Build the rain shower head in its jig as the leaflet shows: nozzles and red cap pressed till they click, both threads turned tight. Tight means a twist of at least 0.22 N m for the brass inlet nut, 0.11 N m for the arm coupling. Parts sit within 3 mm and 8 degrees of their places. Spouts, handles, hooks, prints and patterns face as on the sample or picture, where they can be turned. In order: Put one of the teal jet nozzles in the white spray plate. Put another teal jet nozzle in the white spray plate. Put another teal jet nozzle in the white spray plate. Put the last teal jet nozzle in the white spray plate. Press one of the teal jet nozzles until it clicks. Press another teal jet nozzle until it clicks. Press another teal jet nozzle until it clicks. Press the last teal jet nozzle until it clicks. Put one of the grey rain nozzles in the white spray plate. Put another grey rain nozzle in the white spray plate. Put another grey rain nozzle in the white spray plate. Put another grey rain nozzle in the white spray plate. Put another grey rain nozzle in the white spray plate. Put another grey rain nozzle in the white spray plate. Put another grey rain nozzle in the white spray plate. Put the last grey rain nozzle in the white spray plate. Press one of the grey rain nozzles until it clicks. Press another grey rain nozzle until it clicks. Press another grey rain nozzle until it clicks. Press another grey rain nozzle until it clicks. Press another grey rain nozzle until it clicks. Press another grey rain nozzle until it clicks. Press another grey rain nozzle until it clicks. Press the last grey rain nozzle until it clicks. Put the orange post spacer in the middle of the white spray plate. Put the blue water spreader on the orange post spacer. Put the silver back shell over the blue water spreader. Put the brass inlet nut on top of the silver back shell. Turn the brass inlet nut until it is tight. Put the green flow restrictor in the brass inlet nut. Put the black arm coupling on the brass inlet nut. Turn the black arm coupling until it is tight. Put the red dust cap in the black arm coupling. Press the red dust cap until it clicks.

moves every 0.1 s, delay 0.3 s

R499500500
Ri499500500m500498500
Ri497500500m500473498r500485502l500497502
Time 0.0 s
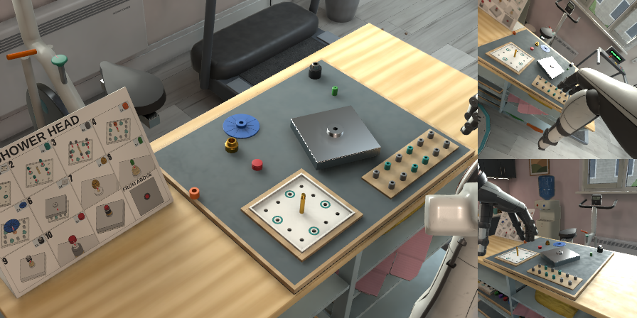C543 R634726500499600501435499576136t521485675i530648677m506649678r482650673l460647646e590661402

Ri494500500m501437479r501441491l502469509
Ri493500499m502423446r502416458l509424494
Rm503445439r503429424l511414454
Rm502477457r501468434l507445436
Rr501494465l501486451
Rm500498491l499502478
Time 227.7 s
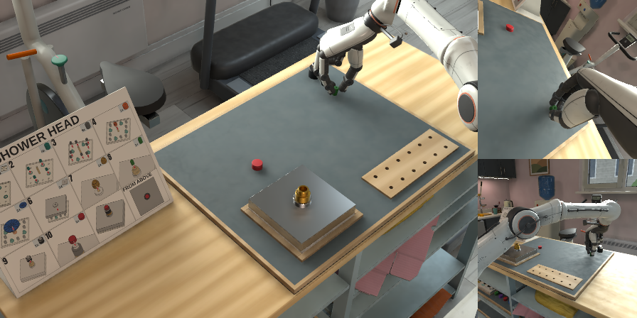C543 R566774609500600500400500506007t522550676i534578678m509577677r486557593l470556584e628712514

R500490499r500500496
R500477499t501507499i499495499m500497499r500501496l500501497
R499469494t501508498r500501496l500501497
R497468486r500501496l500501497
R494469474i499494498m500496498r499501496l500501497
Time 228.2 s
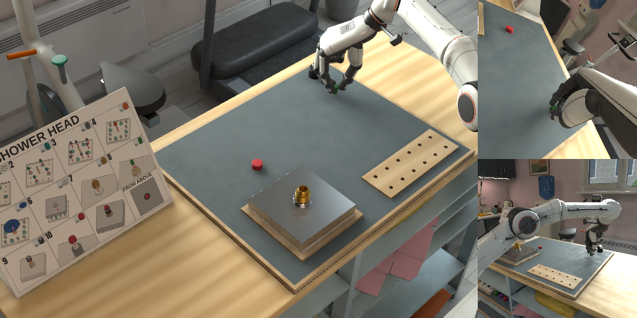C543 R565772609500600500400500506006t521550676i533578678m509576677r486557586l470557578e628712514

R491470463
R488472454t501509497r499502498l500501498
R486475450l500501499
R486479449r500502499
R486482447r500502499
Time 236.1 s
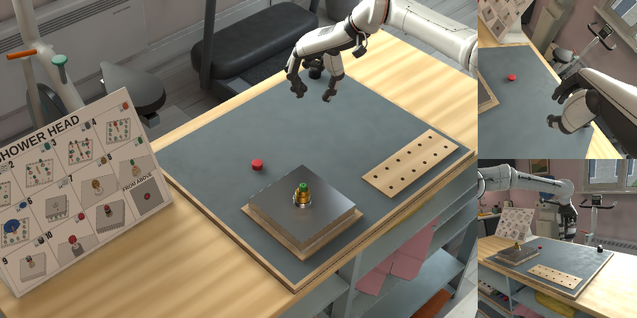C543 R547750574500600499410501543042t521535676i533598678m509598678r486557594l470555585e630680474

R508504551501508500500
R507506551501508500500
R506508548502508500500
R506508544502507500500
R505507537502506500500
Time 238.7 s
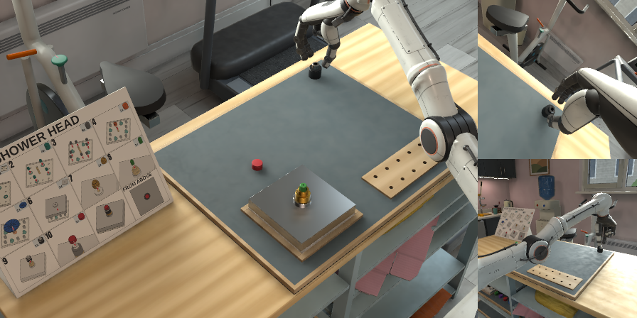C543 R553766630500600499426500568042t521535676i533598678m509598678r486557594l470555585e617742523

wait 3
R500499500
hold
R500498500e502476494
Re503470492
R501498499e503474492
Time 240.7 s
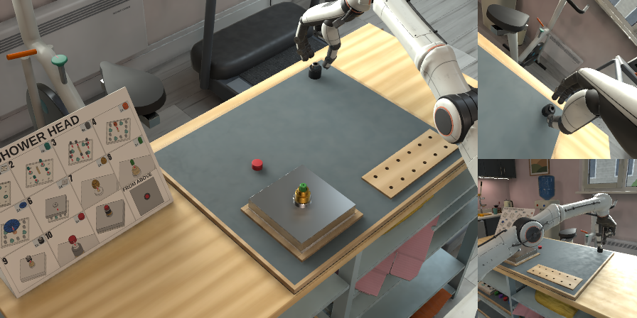C543 R554766630500600500427500568042t521535676i533598678m509598678r486557594l470555585e619723517

hold
hold
R501502499
R500506499
R500511499
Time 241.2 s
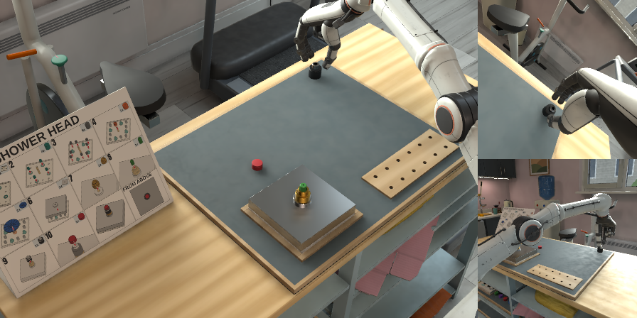C543 R554766630500600500427500568042t521535676i533598678m509598678r486557594l470555585e619722517

R500515499
R501513499
R501508499
R500502499
R500500499
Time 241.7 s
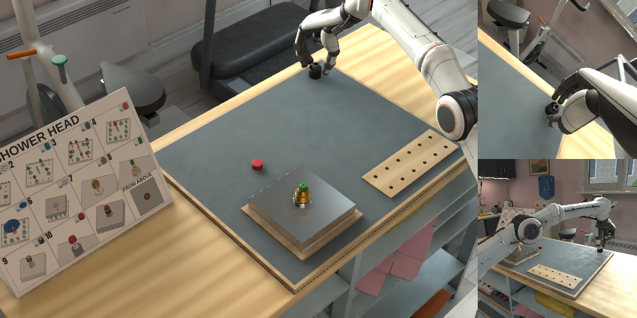C543 R554772630500600499427501568042t521535676i533598678m509598678r486557594l470555585e620720516

R500499499501500500500
hold
hold
R501500499t500502500i500498500m500497499
Rt500504500i500496500m500494499
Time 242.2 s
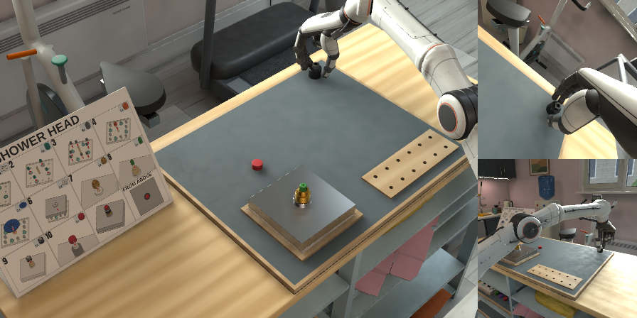C543 R554774630500600500427500568042t521535676i533598678m509598678r486557594l470555585e620719515

R501500500t500504500m500495500
Rt500504500i500496500m500496500
Rt500503500i500496500m500496500
Rt500503500i500496500m500495500
Rt500499500i500496500m500501500
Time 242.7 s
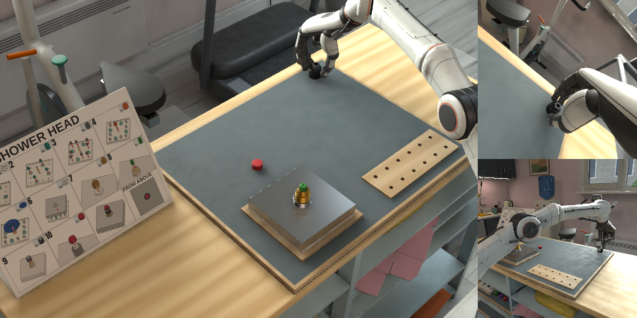C543 R554774630500600500427500568034t522539676i533594678m509593678r486557594l470555585e620718515

Rt500503500i500500499m500499500
Rt500509498i500498499m500497498r500501497l500501497
Rt501514497i499496499m500494498r500500496l501500496
Rt501510497i499496499m500495498r500500496l501501496
Rt501510498i499495499m499495498r500500496l501501496
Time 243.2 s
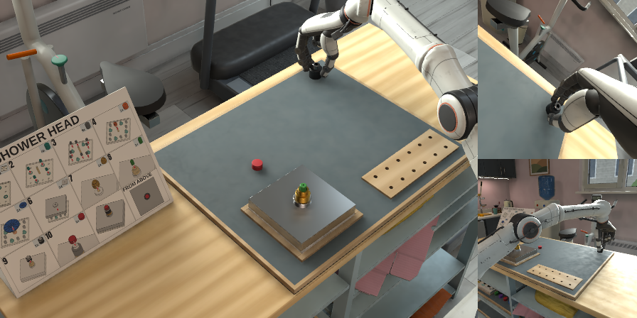C543 R554774630500600500427500568030t522540677i534591678m509591678r486557594l470555585e620719515

Rm499494498r500500496l501501496
R500497498r500500496
R500491498i499494499r500501496l500501497
R500483498t501511497r499501496l500501497
R500475492500498500500r499501496l500501497
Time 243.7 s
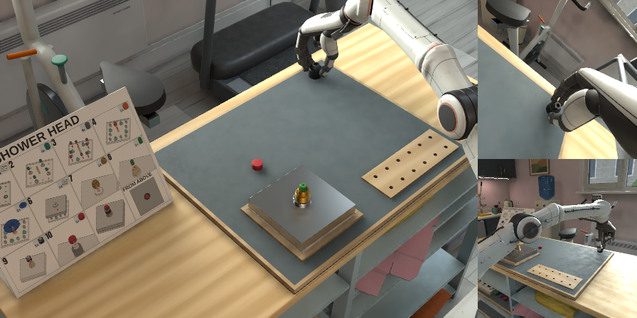C543 R554774630500600500427500568028t522542676i533591678m508590677r486557587l470557578e620719515

R498471482500496500500t501512497r499501497l500501497
R496469469500493500500t501512497i499494498m500494498r500502497
R495470460500491500500t501513497i499493498l500501498
R494472454499490500500t501514496m500493498r500502499
R494474451499489500500r499502499
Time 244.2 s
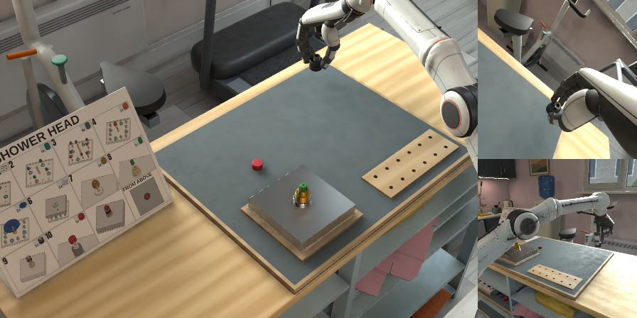C543 R553763625500600501424500565027t522542676i533591678m508590678r486558581l469558574e620715513

R493477449499488500500
R493478449499488500500
R493482449498488500500
R493484447498488500500
R493488447499488499500
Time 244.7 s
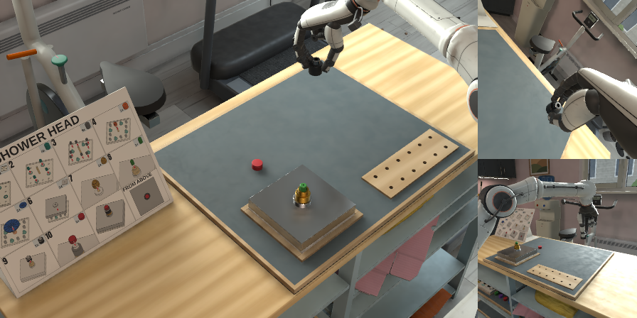C543 R550749600500600502412499548027t521542676i533591678m509590678r485561580l469559572e625694495

R492491446499487499500
R493495445498487500500
R493497445498487500500
R493499446498487500500
R493500446498487500500
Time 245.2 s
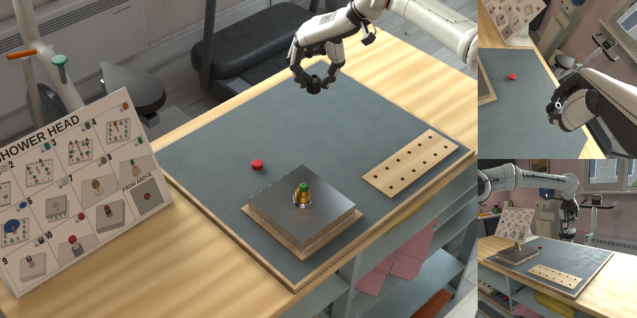C543 R546743571500600502404499527027t521542676i533591678m509590678r485561580l469559572e629682478

R493500446498487500500
R493500445499487499500
R493501446499488499500
R492502445498487500500
R493502446498487500500
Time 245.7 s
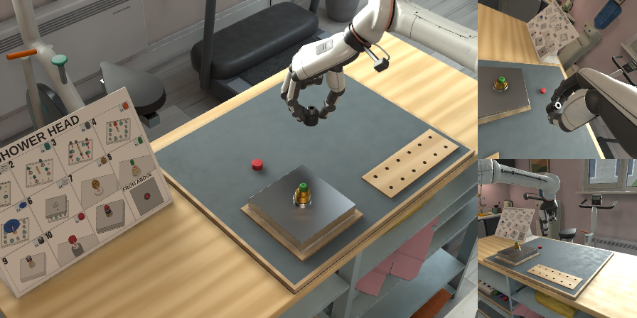C543 R543743542499600501400499503027t521542676i533591678m509590678r485561580l469559572e635675462

R493502447498488500500
R494502453499489500500
R495502461499490500500
R496502471498493500500
R497503481498496500500
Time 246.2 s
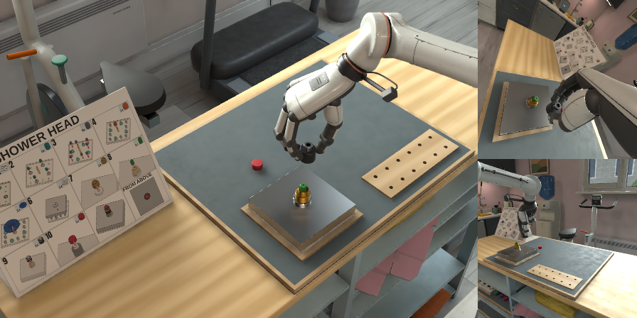C543 R539744513500600501402500481027t521542676i533591678m509590678r485561580l469559572e641673450

R499505491499498500500
R500507497
R501507500
R501505500
hold
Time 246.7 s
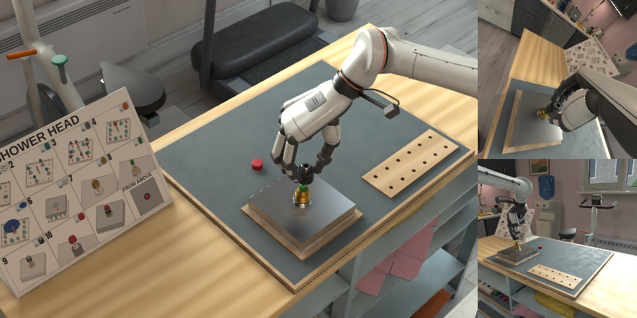C543 R537747501500600501404500471027t521542676i533591678m509590678r485561580l469559572e644672446

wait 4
R501500501
hold
R501499501
hold
hold
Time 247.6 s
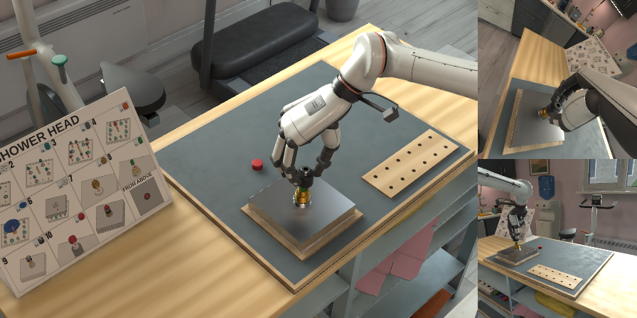C543 R537749501500600500404500471027t521542676i533591678m509590678r485561580l469559572e643673447

R501501500
R501504500
R501508499
R501511499
R500510500
R500506500
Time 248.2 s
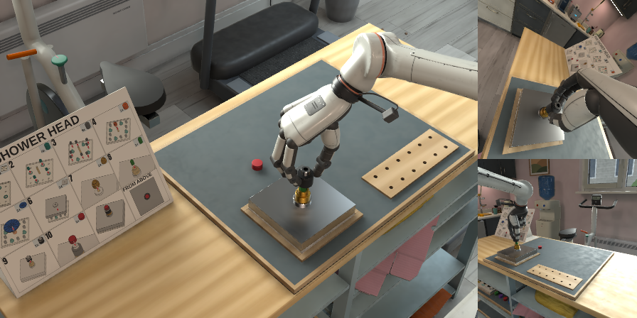C543 R537750502500600500404500471027t521542676i533591678m509590678r485561580l469559572e643673447

R501505500
R501505500
R501503500
hold
hold
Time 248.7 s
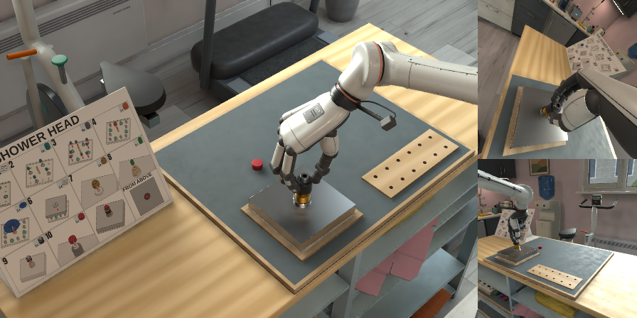C543 R537754501500600500404500471027t521542676i533591678m509590678r485561580l469559572e643673448

hold
R501502500
R501504500
R501503499500505500500
R502502499500512500500
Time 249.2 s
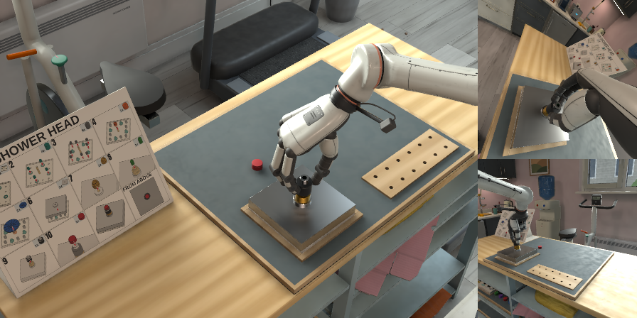C543 R537755502500600500404500471027t521542676i533591678m509590678r485561580l469559572e642673448

R502502499500517500500
R501502499500519500500
R501502499500520500500
R501502500501518500500
R501499500501511500500
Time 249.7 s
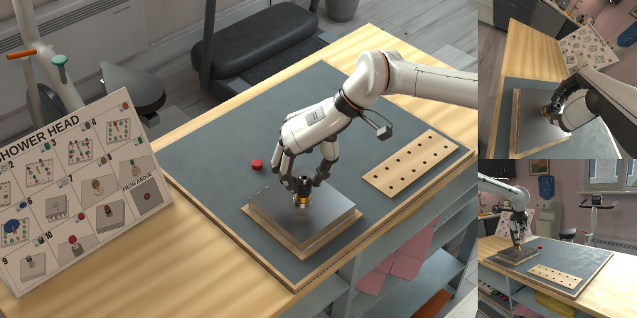C543 R537756502500600500400500490027t520542676i533591678m509590678r485561580l469559572e646672445

R501496499501505500500
hold
R501497500
R501497500500500500500
hold
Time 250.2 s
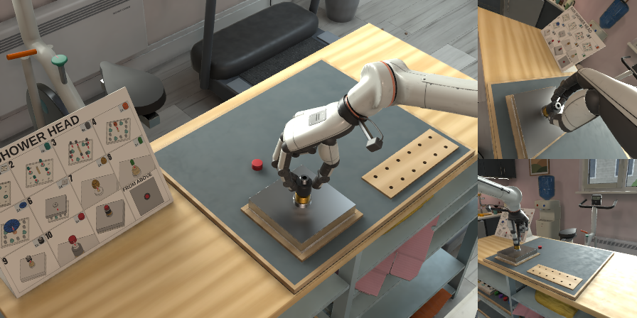C543 R537756501500600500401500512027t521542676i533591678m509590678r485561580l469559572e651672440

Rt502510498i499494499m500495498
R501499500t501503499i500498499m500498499
R501500500t500499500i500501500m500501500
Rt500499500i500502500
R502500500500500501500t500499500i500502500m500502500
R504502501501500508500t500498500i500503500m500503500
R505503502502500513500t500494500i500505500m500508500r500499502l500499502
R496501504501500510500t500493500i500506500m500508500r501496505
R485500504t501495500r500497509l501497507
R485501495r500499506l501499505
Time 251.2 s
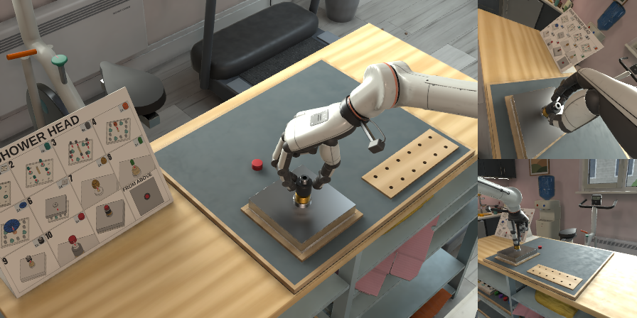C543 R537756502495600501401495512033t521539676i534594678m509592678r485561580l469559572e653672439

R490500485i500501500r500500504l502497505
R487501483t503509500r500500503l501498504
R483501486t503512499r500500503l501498504
R497501488501498501500t501514499r500500503
R516501491500495501500t498511499r500500503l500501502
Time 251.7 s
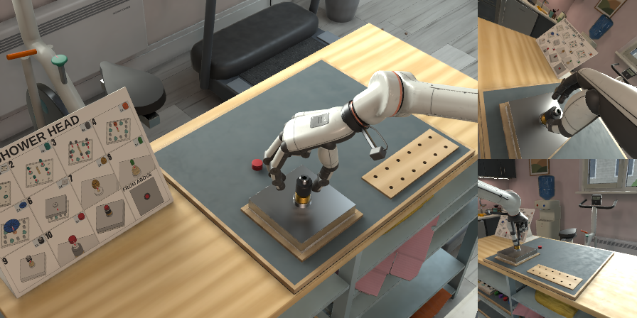C543 R533756500487599501402487512055t519524677i534599678m509600678r486558588l469556579e653672438

R526499509500494501500t498504500
R522499528500494500500t499498500r500500502l500501502
R504500525499494500500t499495500
R487501510499495500500t499495500
R487500494500495499500
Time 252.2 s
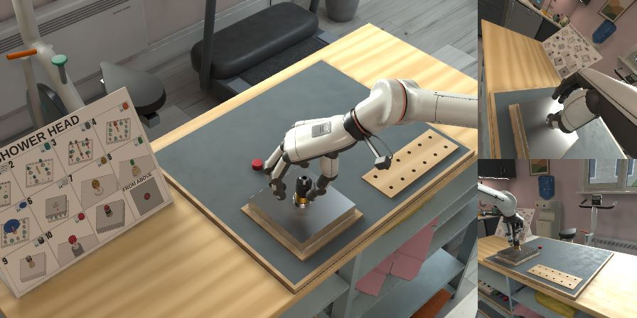C543 R535756496486599502401486507041t522538676i534600678m509600678r486557593l470555584e656673436

R493500483500494499500
R490501479500494500500t503508500
R487501481500495501500t504512499
R501501487499495501500t501514499
R518500495499494501500t499512499
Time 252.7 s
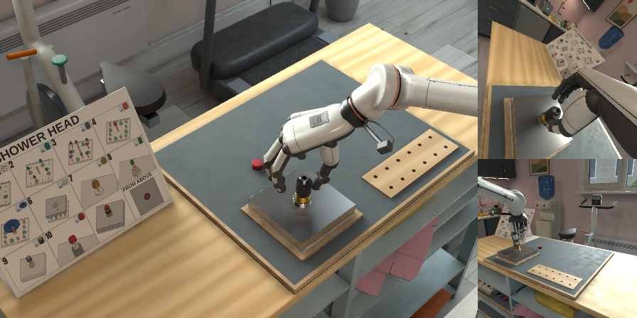C543 R533756500487599500401487496055t519524677i534600678m509600678r486557594l470555585e650672441

R523499515499494501500t499502500
R516499531500494500500t499497500
R499501525499494499500t499495500
R486501507499495499500
R488500491500495499500
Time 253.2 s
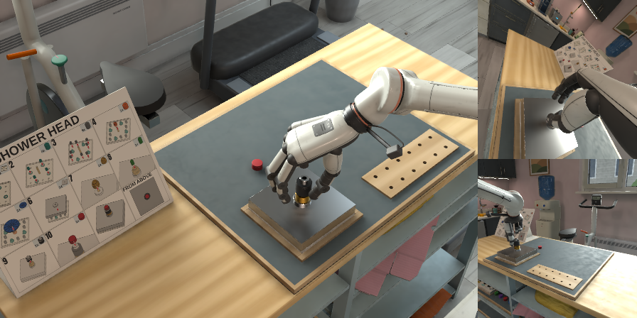C543 R536756496485599499402485486041t523538676i534600678m509601678r486557594l470555585e651672440

R497499482500495500500
R494501477500494501500t501508500
R491501479500495501500t502511499
R503501487500497500500t499513499
R518500499t498510499
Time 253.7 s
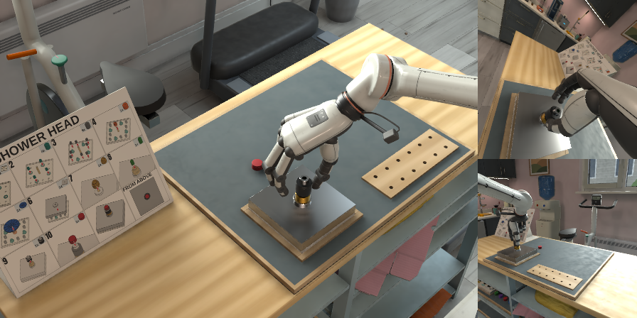C543 R534756499487599497404487476054t520525677i534600678m509600678r486557594l470555585e645672445

R519499519t499503500
R510499534t500497500
R495500525
R485500505
R489500488
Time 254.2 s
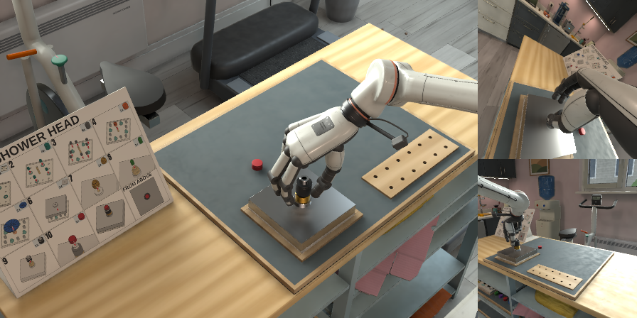C543 R537756496486599497405486471041t522537676i534600678m509601678r486557594l470555585e647672443

R498499481t500503500
R495500477t503508500
R490500478t503510499
R502501487t501513499
R517500499t498511499
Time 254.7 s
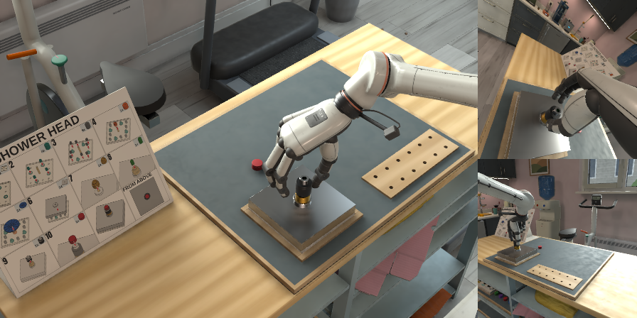C543 R534756499487599496405487471054t519525677i534600678m509601678r486557594l470555585e644672447

R520499519t499502500
R512499533t499497500
R505500527
Rt499497500
hold
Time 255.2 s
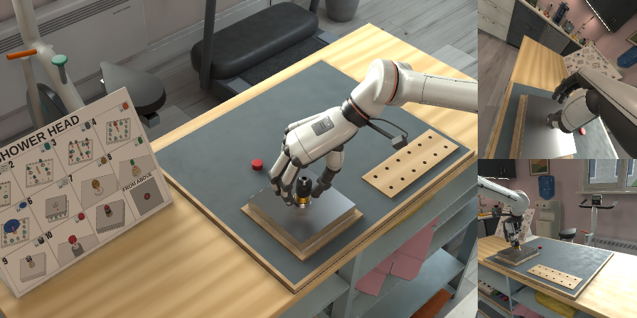C543 R537756496486599497405486471041t522538676i534600678m509601678r486557594l470555585e647672443

R501500499t500499500
hold
hold
R493500497
R486500494
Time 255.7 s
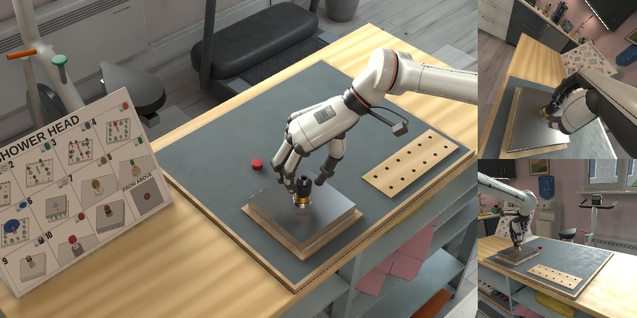C543 R538757503487599496405486471046t521533676i534600678m509601678r486557594l470555585e644672447

R491500488
R499499482
R497499479t501505500
R493500481t501507500
R503500490t500508499
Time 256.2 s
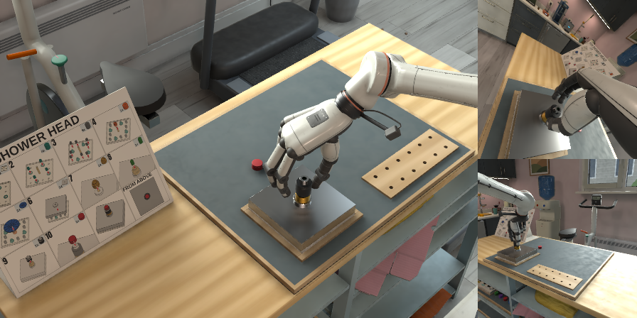C543 R535757500487599496405487471051t520528677i534600678m509601678r486557594l470555585e643673447

R516499501t500506499
R517498520t500501500
R508499531t500498500
R495501522
R487500504
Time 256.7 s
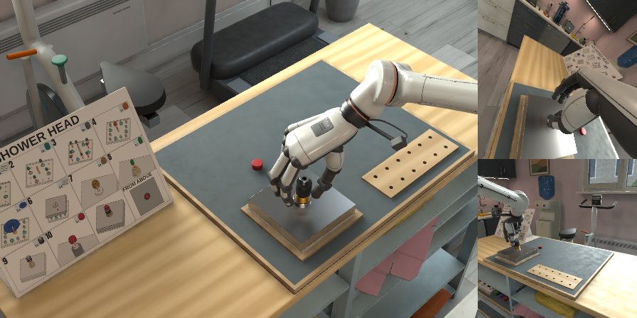C543 R537757495487599496405486471043t522535676i534600678m509601678r486557594l470555585e648672443

R491499488t500499500
R499499481
R497499479t501505500
R493500481t501507500
R503500489t500508499
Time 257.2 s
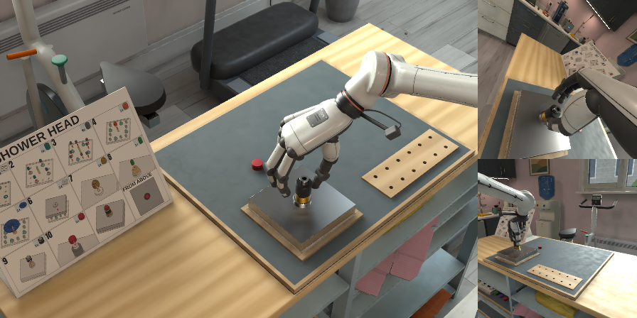C543 R534757500487599496405487471051t520528677i534600678m509601678r486557594l470555585e643673447

R516499500t499507499
R516498519t500501500
R508499532t500498500
R495501523
R487501502
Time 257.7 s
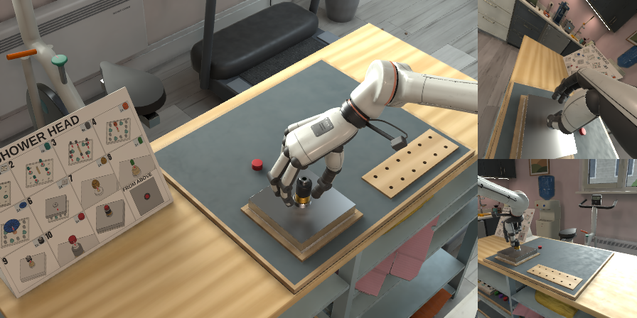C543 R537757495487599496405486471043t522535676i534600678m509601678r486557594l470555585e648672443

R491499487
R499498481
R497499479t501505500
R493500481t501507500
R503499489
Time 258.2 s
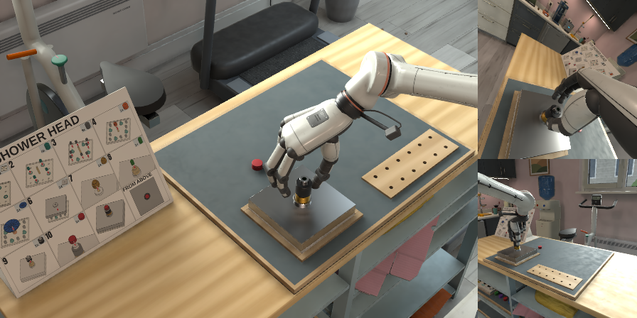C543 R535757499487599496405487471051t520528677i534600678m509601678r486557594l470555585e643673447

R515499500t500507499
R516499519t500501500
R508500531t500499500
R495501522t499498500
R486500503
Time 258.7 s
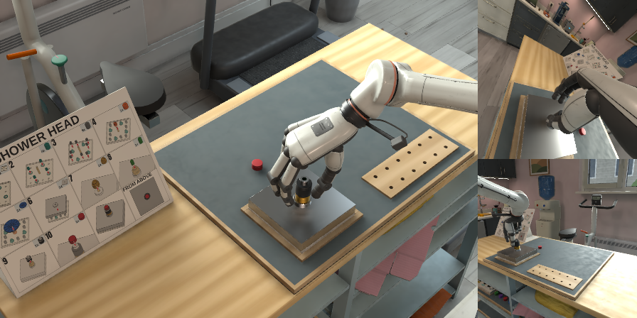C543 R537757495487599496405486471044t522535677i534600678m509601678r486557594l470555585e648672443

R491499488t500499500
R499499481
R497499479t502506499
R493499481t501507499
R503499489t500507499
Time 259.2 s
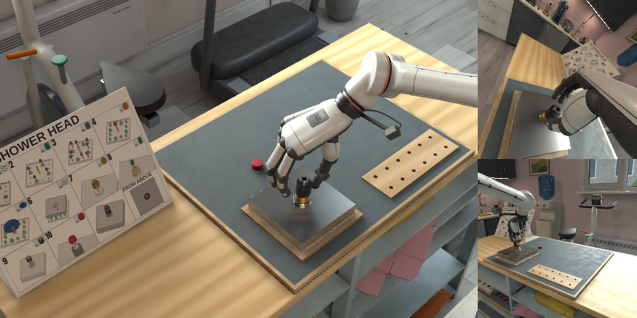C543 R535757500487599496405487471051t520528677i534600678m509601678r486557594l470555585e643673447

R516499500t499507499
R516499519t500501500
R509500532t500499500
R503501525t500498500
hold
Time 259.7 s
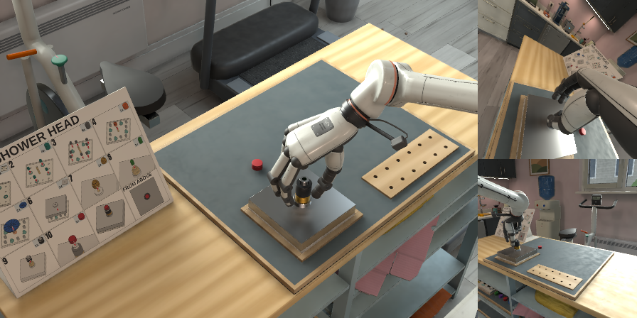C543 R537757495487599496405486471044t522535676i534600678m509601678r486557594l470555585e648672443

hold
hold
R493500497
R488500493
R493500487
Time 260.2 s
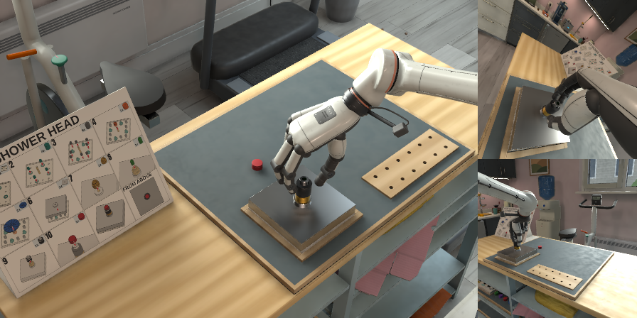C543 R538757503487599496405486471045t522534676i534600678m509601678r486557594l470555585e644672447

R500499482
R498500480t501503500
R495500482t501504500
R504499491t501504500
R514499503t500502500
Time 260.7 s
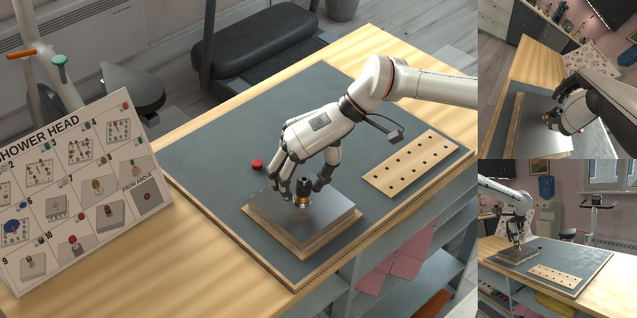C543 R535757497487599496405487471049t521530676i534600678m509601678r486557594l470555585e645672445

R514499520
R506500531t500499500
R494500520
R488500502
R493499487
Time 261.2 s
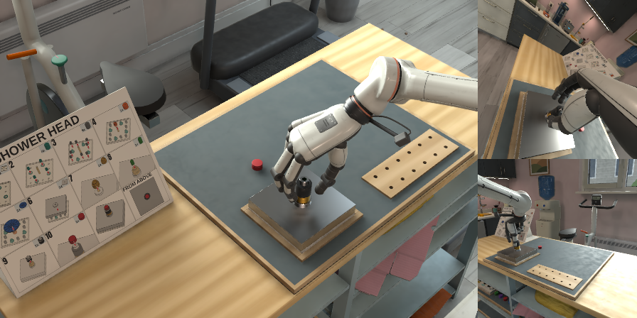C543 R538757499486599496405486471045t522534676i534600678m509601678r486557594l470555585e647672443

R500499482
R499499480t501504500
R495499482t501505500
R504499491t501505500
R514499503
